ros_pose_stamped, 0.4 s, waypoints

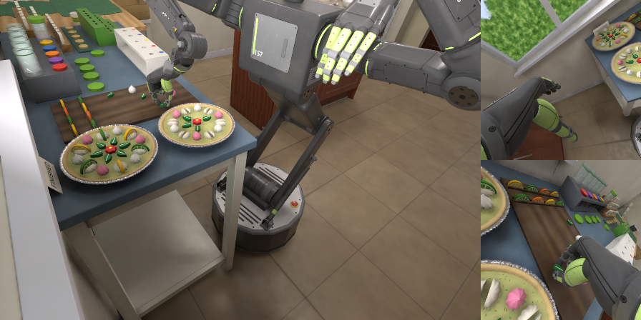R 419 -166 890, 1 -2 -100, 44 -90 2, 5, tips 15 31 125, 16 59 126, 6 44 71, -10 40 64, -21 39 57. L 297 308 1145, 0 0 -100, -100 0 0, 96, tips 15 12 123, 21 -106 124, 4 -106 125, -13 -107 122, -28 -104 102. Base. Camera 809 503 1339, -57 -47 -68, -69 72 8
right_pose: {position: {x: 0.4189, y: -0.1660, z: 0.8895}, orientation: {x: 0.974, y: 0.227, z: 0.002, w: 0.009}}
right_gripper: {position: 0.0047}
right_thumb: {thumb_x: 0.0149, thumb_y: 0.0315, thumb_z: 0.1250}
right_index: {index_x: 0.0159, index_y: 0.0587, index_z: 0.1256}
right_middle: {middle_x: 0.0063, middle_y: 0.0437, middle_z: 0.0714}
right_ring: {ring_x: -0.0102, ring_y: 0.0399, ring_z: 0.0638}
right_little: {little_x: -0.0212, little_y: 0.0393, little_z: 0.0575}
left_pose: {position: {x: 0.2971, y: 0.3077, z: 1.1452}, orientation: {x: 0.707, y: -0.707, z: 0.000, w: 0.001}}
left_gripper: {position: 0.0960}
left_thumb: {thumb_x: 0.0151, thumb_y: 0.0120, thumb_z: 0.1231}
left_index: {index_x: 0.0211, index_y: -0.1057, index_z: 0.1242}
left_middle: {middle_x: 0.0040, middle_y: -0.1062, middle_z: 0.1253}
left_ring: {ring_x: -0.0125, ring_y: -0.1069, ring_z: 0.1215}
left_little: {little_x: -0.0281, little_y: -0.1044, little_z: 0.1022}
base: {forward: 0.0000, left: 0.0000, turn_left: 0.000}

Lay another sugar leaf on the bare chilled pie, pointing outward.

right_pose: {position: {x: 0.4154, y: -0.1523, z: 0.9263}, orientation: {x: 0.969, y: 0.248, z: 0.002, w: 0.009}}
right_gripper: {position: 0.0000}
right_thumb: {thumb_x: 0.0156, thumb_y: 0.0358, thumb_z: 0.1240}
right_index: {index_x: 0.0164, index_y: 0.0551, index_z: 0.1245}
right_middle: {middle_x: 0.0063, middle_y: 0.0436, middle_z: 0.0706}
right_ring: {ring_x: -0.0104, ring_y: 0.0400, ring_z: 0.0636}
right_little: {little_x: -0.0212, little_y: 0.0393, little_z: 0.0566}
left_pose: {position: {x: 0.2970, y: 0.3077, z: 1.1453}, orientation: {x: 0.707, y: -0.707, z: 0.000, w: 0.001}}
